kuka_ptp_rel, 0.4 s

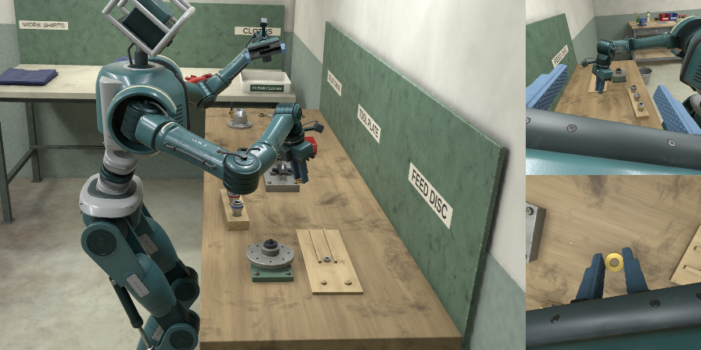R joints 72 37 -67 106 -110 91 32, 490 -114 116, 25 15 -96, 53 -85 1, 23. L joints 49 54 -4 91 -37 90 -61, 412 270 399, -2 -100 -7, -96 4 -28, 110. Torso joints 386. Base. Camera 215 -1731 758, 9 93 -36, 100 -9 4

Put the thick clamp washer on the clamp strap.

R: PTP_REL {A1 1.62, A2 -14.70, A3 -3.74, A4 -6.05, A5 -3.53, A6 0.84, A7 5.23}
R: GRIP(13.6)
